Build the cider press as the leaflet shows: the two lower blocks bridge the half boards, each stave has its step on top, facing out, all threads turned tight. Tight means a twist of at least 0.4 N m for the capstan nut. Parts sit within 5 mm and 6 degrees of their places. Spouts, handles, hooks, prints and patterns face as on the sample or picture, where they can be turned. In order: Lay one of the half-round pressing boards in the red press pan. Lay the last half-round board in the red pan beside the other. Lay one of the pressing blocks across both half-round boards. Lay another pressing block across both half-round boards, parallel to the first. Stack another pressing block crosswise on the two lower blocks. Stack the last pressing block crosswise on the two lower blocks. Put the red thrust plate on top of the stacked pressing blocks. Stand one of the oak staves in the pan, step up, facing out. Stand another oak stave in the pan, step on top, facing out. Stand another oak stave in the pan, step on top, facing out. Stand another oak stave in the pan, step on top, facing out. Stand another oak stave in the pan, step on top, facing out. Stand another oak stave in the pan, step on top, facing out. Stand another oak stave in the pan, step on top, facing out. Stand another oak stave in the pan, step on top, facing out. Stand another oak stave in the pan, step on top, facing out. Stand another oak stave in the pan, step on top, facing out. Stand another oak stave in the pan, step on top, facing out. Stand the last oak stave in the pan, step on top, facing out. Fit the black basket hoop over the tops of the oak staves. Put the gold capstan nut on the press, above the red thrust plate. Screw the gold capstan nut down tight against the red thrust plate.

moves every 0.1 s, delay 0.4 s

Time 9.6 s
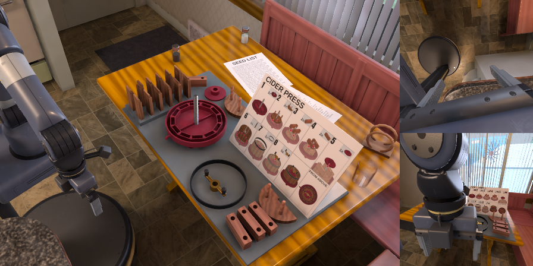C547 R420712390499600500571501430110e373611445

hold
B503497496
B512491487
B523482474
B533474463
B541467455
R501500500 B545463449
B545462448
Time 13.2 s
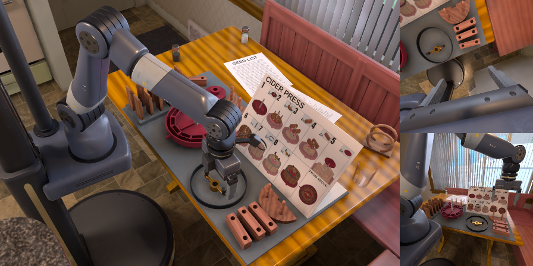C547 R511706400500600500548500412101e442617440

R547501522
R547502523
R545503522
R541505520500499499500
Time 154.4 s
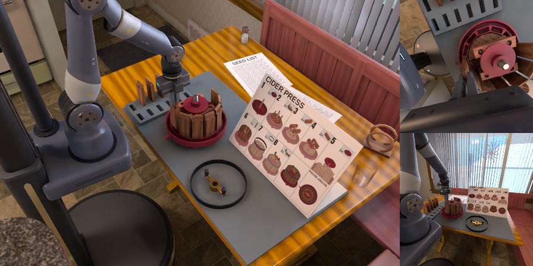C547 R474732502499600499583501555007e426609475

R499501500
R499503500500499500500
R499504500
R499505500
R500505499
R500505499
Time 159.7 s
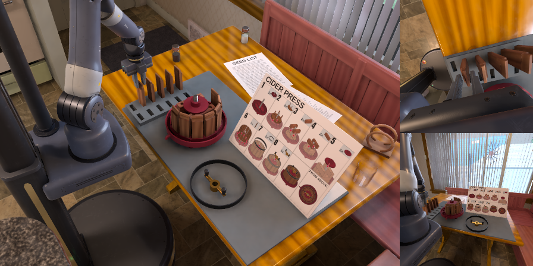C547 R437746546500600499579501561022e421617503

R500500499500500500478
hold
hold
hold
hold
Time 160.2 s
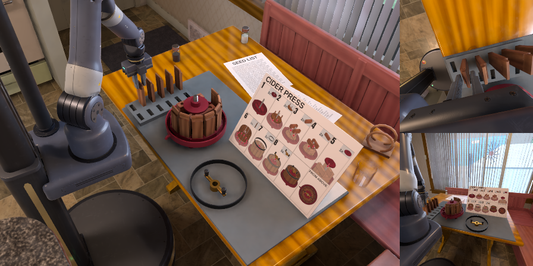C547 R437747546500600500579500561022e421617504

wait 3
R501493499
R501485499
R501478499500501500500
R503474497500503499500
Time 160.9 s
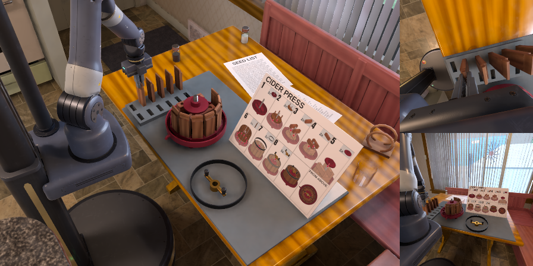C547 R437747546500600499579500561007e421617504

R510474489500507500500
R518477481500511500500
R527481473500514500500
R532485468500516500500
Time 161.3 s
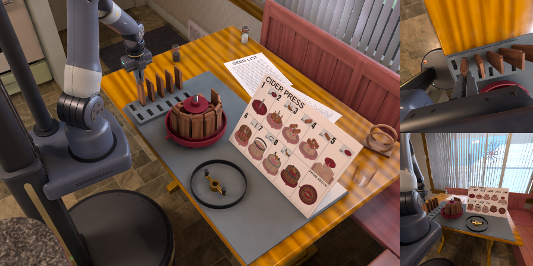C547 R437740546500600499580501560007e419615500

R536489464500518500500
R537494463499518500500
R537498463499517499500
R536501464499517499500
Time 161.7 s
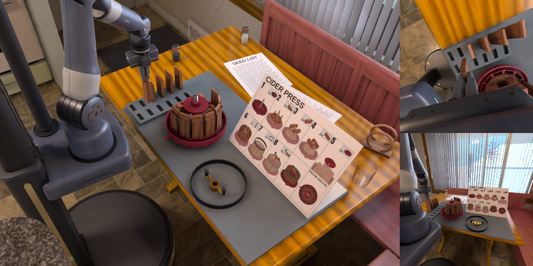C547 R446731537500600500589501545007e418611489

R531504469500514499500
R526507474500510500500
R516508483499505500500
R508508491
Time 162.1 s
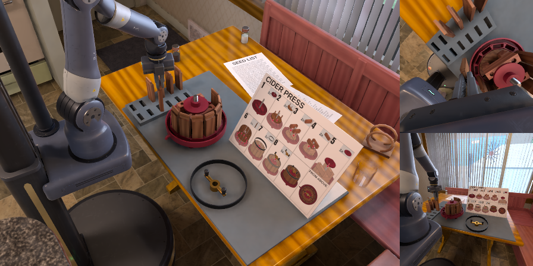C547 R461729522499600499598501520007e421609480

hold
R501501499
R500500500
hold
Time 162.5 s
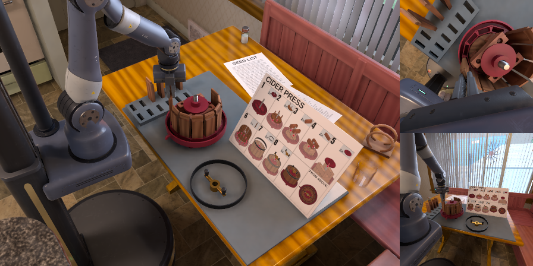C547 R470732512499600499600501507007e426610479

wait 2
R500501499501501500500
R500503500
R500505500
R499505500
R499505500
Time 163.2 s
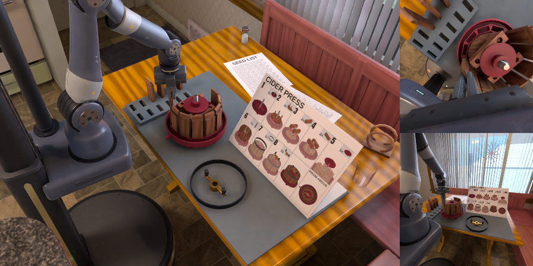C547 R471733512499600499600501507007e427610479

R500505499
R500505500
R500505500
R500505500
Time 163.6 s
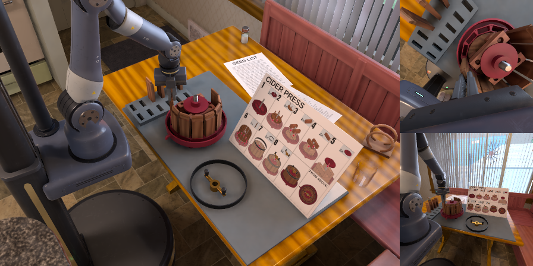C547 R471735512499600500600501507007e428611480

R500506500
R500506500
R500505500
R500503500
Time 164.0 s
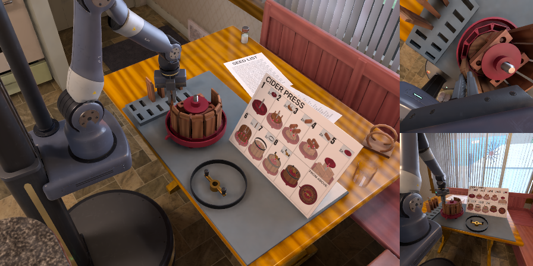C547 R471737512499600499600501507007e430612482

hold
R500500500
hold
hold
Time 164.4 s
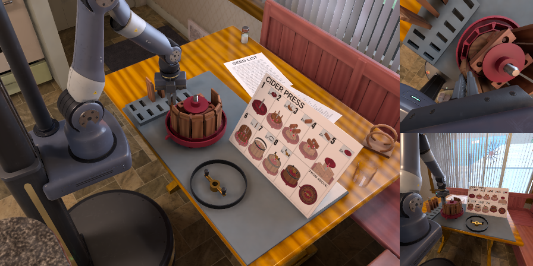C547 R471740512499600499600501507007e432613483

R500500500500500500515
hold
hold
hold
hold
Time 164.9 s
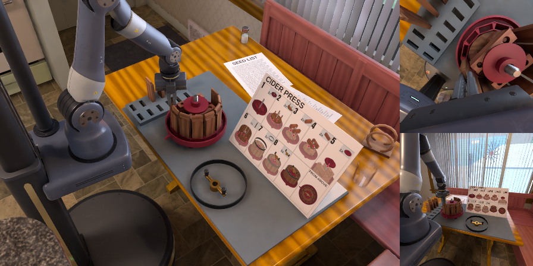C547 R471740512499600499600501507007e432613483

hold
R500494499501502499500
R500487500501504499500
R499483501500509500500
R498483504500516500500
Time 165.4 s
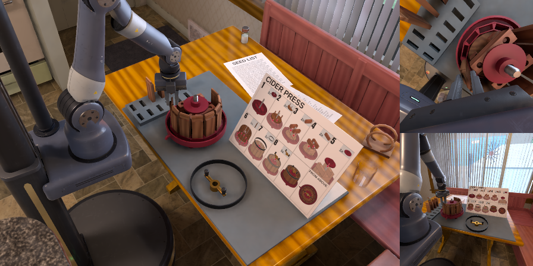C547 R471740513499600499600501507022e432613484

R493485509500525500500
R488487514500533500500
R485490518500537500500
R485493519501537500500
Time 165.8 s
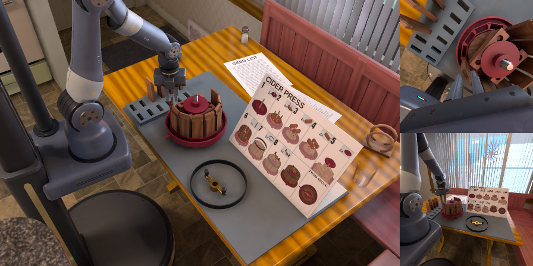C547 R471735513500600500600500496022e429611481

R484495520501538500500
R484496520500537500500
R485497521500538501500
R485498521500538501500
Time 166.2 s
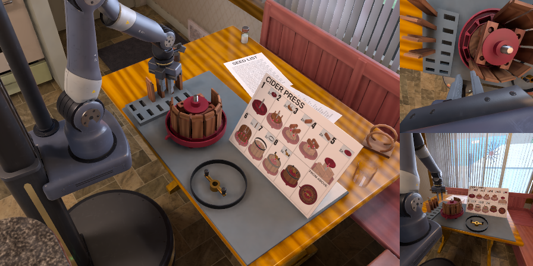C547 R465730520500600499586499449022e424610480

R485499521500538500500
R485500521501538500500
R486501521501538500500
R487502521500538500500
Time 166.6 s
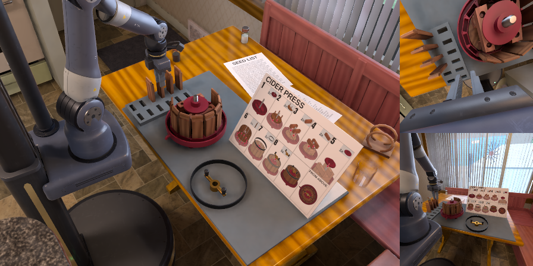C547 R459728529500600499546499411022e422610483

R487504522500538500500
R487506521501538500500
R487509520501537500500
R489511518500536500500
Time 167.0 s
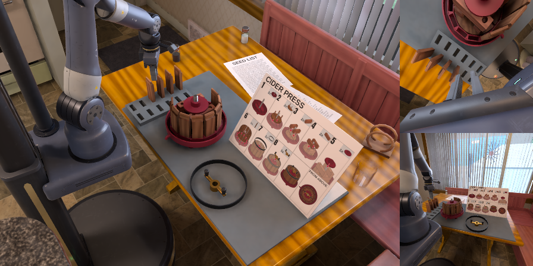C547 R453729538500600498491498400022e421611487

R492514514500530500500
R494516510501523500500
R496514505501514500500
R498511502500507500500
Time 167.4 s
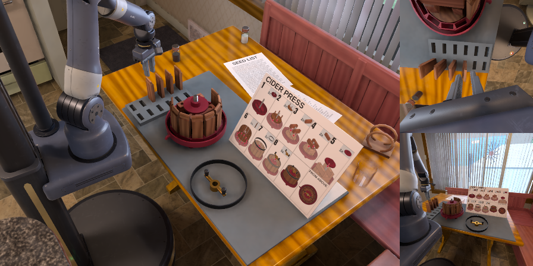C547 R447732548500600498439499421022e421613494

R500507500
hold
hold
hold
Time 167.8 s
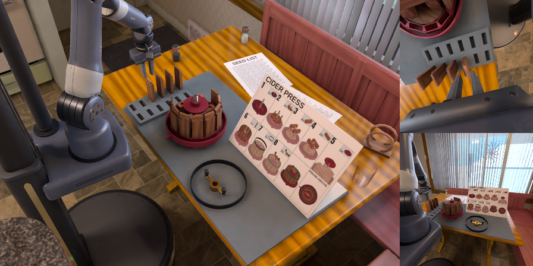C547 R445738552500600498418499442022e422616501

R500505498
R500511498
R500514498
R500513499501499500500
R500510499
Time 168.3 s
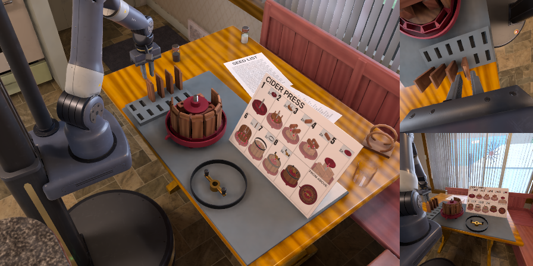C547 R445740552500600498418499443022e423617503

R500506499
R500502499
hold
hold
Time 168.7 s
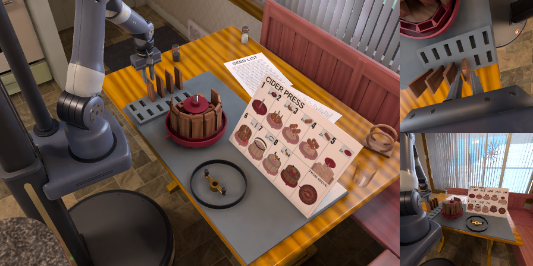C547 R445745552500600498418499443022e424619506

R500499499500500500478
hold
hold
hold
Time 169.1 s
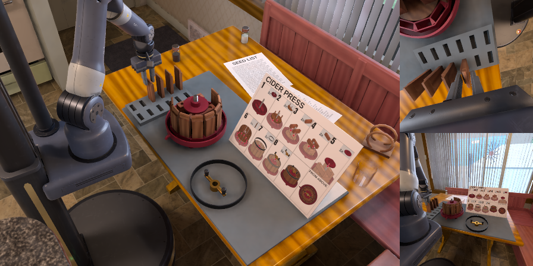C547 R445747552500600499418499443022e425620507

hold
hold
R501492499
R501484499
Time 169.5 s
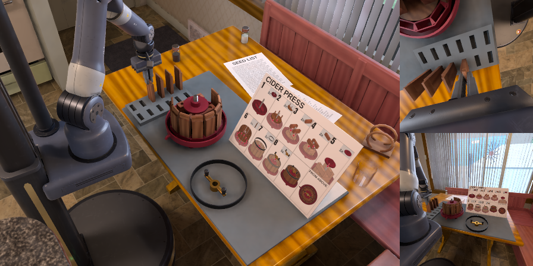C547 R445747552500600499418499442007e425620507

R500480499501499500500
R500479499501496500500
R503479496500488500500
R506481493500479500500
R510484488500471500500
R514486484500465500500
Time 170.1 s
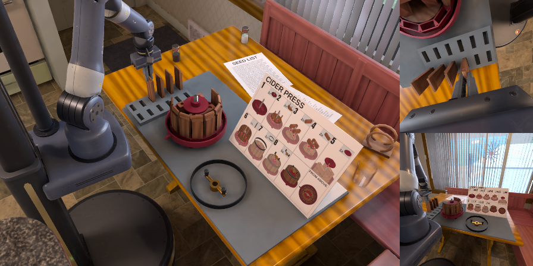C547 R445741552500600499419499442007e423618503

R517488482500462500500
R518490482499461500500
R519493481499461500500
R519495481500461500500
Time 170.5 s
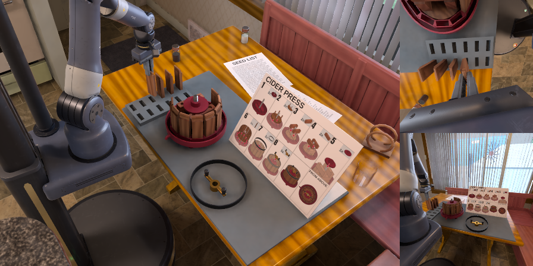C547 R448734549500600499439500421007e422614497

R519496480500461500500
R519497480500460500500
R519499480500460500500
R519500481500461500500
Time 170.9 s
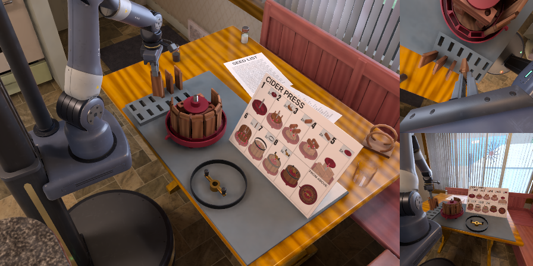C547 R455729542500600499492499400007e423612491

R518501482500463500500
R517503482500466499500
R515504484500472499500
R513505486500480500500
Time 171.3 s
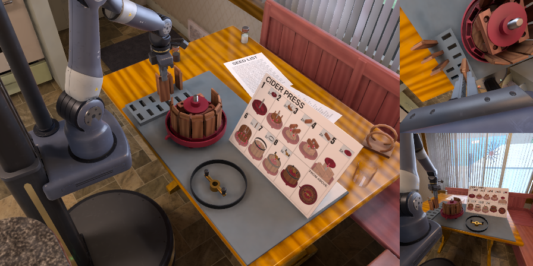C547 R463728533499600499549500413007e425612487

R508506491500489500500
R504507494
R502505497
hold
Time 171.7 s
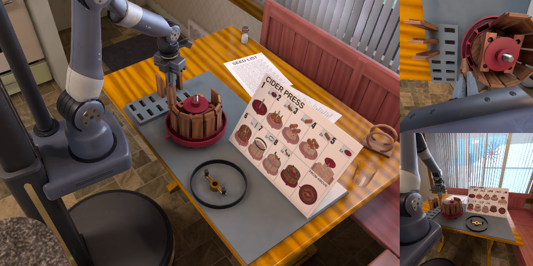C547 R471730526500600500585500447007e428612485

hold
hold
R500500500
R500503500
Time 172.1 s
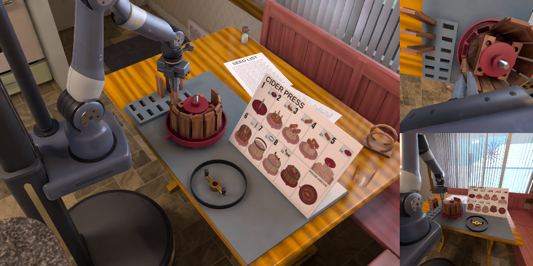C547 R473732523499600499590500456007e430613485

R499505499
R499505499
R500505499
R500505500
R500505499
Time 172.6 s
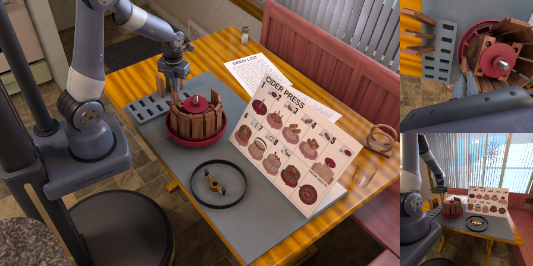C547 R473733524500600500590500456007e431613486

R500505499
R500505499
R500505499
R500505499
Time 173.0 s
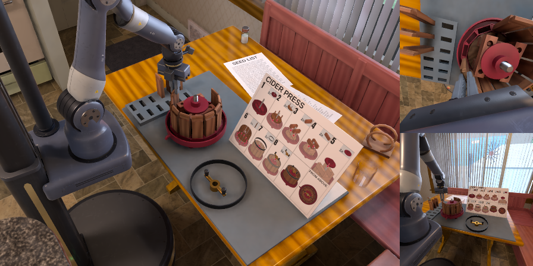C547 R473736524499600500590500456007e432614487

R500505499
R500504499
hold
hold
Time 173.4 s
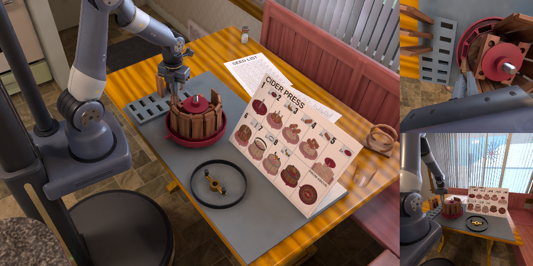C547 R473738524499600500590500456007e434614488

hold
R500500499500500500515
hold
hold
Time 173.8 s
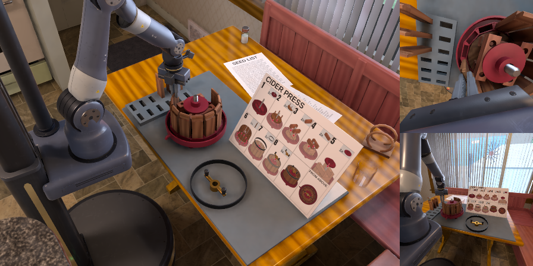C547 R473740524499600500590500456007e435615489

hold
hold
hold
R500493499
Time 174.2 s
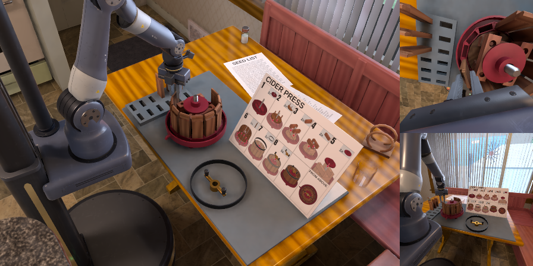C547 R473740523499600500590501456022e435615489

R500487499499502499500
R499483501499509499500
R498481504500517500500
R494482510500526500500
